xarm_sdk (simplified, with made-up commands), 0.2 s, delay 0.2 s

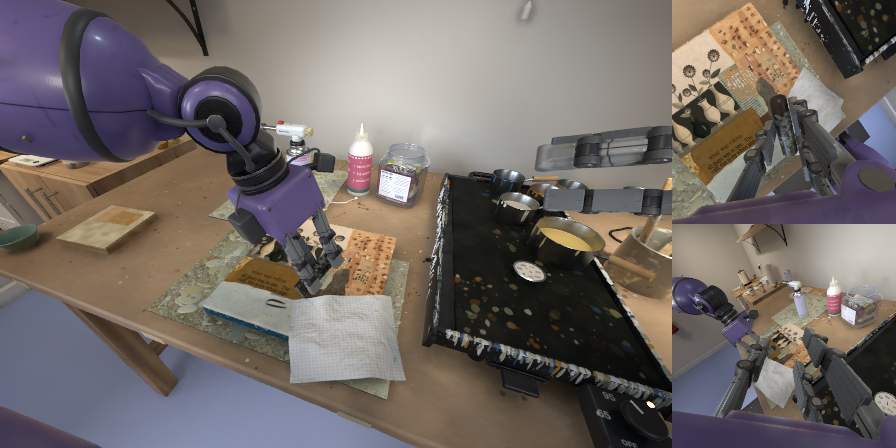R 485 -102 329, 39 84 -38, 67 -54 -50, 43. L 469 153 130, 16 -28 -95, -42 -89 19, 25. Camera 207 28 429, 75 26 -60, 33 -95 0
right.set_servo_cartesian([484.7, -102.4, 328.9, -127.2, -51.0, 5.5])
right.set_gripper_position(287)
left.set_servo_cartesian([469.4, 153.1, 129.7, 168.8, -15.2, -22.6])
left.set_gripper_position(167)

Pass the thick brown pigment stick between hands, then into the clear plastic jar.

right.set_servo_cartesian([523.5, -39.3, 287.0, -128.5, -36.1, 10.3])
left.set_servo_cartesian([496.2, 151.0, 151.5, 155.5, -17.4, -7.5])
left.set_gripper_position(131)
